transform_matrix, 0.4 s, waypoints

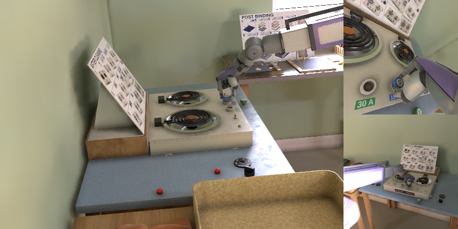R 691 -103 91, 0 -1 -100, 89 -46 0, 7, tips 15 26 122, 16 65 123, 7 33 70, -8 29 64, -17 31 57. Base. Camera 731 1395 662, 11 -91 -39, -99 -9 -8
matrix: 0.457 0.890 0.001 0.691 0.890 -0.457 -0.006 -0.103 -0.005 0.003 -1.000 0.091; gripper: 0.007; thumb: 0.015 0.026 0.122; index: 0.016 0.065 0.123; middle: 0.007 0.033 0.070; ring: -0.008 0.029 0.064; little: -0.017 0.031 0.057
base: 0.000 0.000 0.000

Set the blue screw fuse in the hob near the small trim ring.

matrix: 0.991 0.130 -0.008 0.690 0.130 -0.991 -0.007 -0.104 -0.009 0.006 -1.000 0.090; gripper: 0.000; thumb: 0.018 0.038 0.119; index: 0.017 0.051 0.120; middle: 0.007 0.033 0.069; ring: -0.009 0.029 0.063; little: -0.016 0.031 0.058
